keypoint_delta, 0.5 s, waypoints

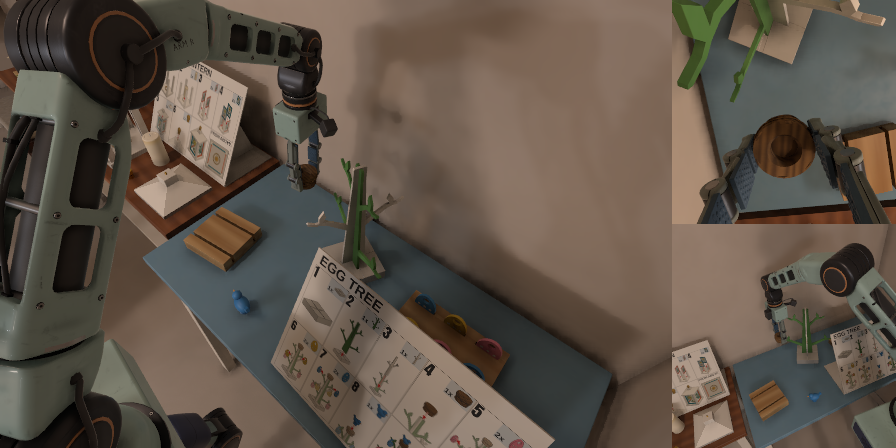R -64 552 618, 0 100 1, -54 1 -84, 52. Base. Camera 780, 1 76 65, 100 -1 0

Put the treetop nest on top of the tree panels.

R580335436476501496520500497 B500500500
